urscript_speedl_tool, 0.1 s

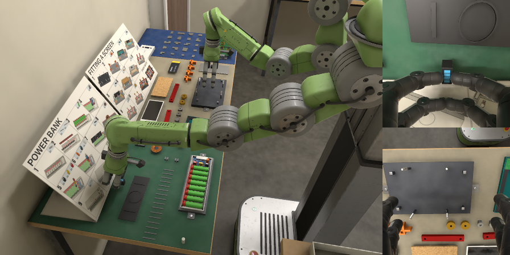R 95 761 1126, 0 100 0, -16 0 -99, 126, tips 18 -74 147, 18 74 147, -18 74 147, -18 -74 147. L -253 859 630, -21 98 4, -16 0 -99, 8, tips 19 12 131, 18 -12 131, -18 -6 130, -18 6 130. Base. Camera 899, 1 69 72, 100 -1 0

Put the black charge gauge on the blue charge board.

speedl(in_tool([0.000, 0.000, 0.000, 0.00, 0.00, 0.00]), a=5) # right
rq_move(0) # right
set_thumb([0.000, 0.000, 0.000]) # right
set_index([0.000, 0.000, 0.000]) # right
set_middle([0.000, 0.000, 0.000]) # right
set_ring([0.000, 0.000, 0.000]) # right
speedl(in_tool([0.135, -0.086, -0.107, 0.00, 0.00, 0.00]), a=5) # left
rq_move(255) # left
set_thumb([0.000, 0.000, 0.000]) # left
set_index([0.000, 0.010, -0.010]) # left
set_middle([0.000, 0.008, -0.015]) # left
set_ring([0.000, -0.009, -0.017]) # left
set_base([0.000, 0.000, 0.00])
